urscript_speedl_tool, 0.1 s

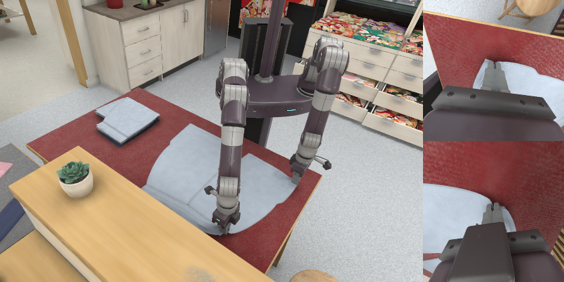R 94 881 555, 3 100 -2, -60 0 -80, 4. L 397 866 782, 0 100 0, -61 0 -80, 3. Base. Camera 907, 3 65 76, 100 -5 0

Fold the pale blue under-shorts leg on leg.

speedl(in_tool([-0.011, 0.004, -0.051, 0.00, 0.14, 0.00]), a=5) # right
rq_move(240) # right
speedl(in_tool([-0.021, -0.005, -0.092, 0.00, 0.00, 0.00]), a=5) # left
rq_move(241) # left
set_base([0.000, 0.000, 0.00])
